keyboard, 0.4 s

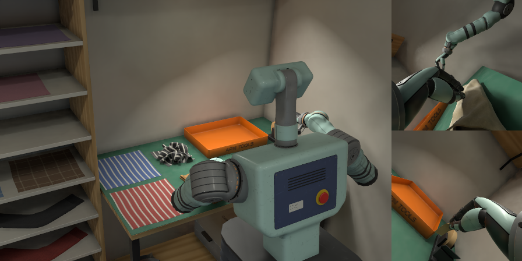R 415 842 1795, -30 81 51, -42 -59 69, 0, tips 11 34 105, 16 42 105, 3 40 106. L 267 964 1593, 58 72 38, -59 70 -40, 1, tips 13 -33 105, 18 -46 105, 3 -47 105. Base. Camera 1013, 1 44 90, 100 -2 0

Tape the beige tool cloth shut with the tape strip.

R> a36 f15 s49 i2 q1 j1 L> z5 thumb 1 1 -1
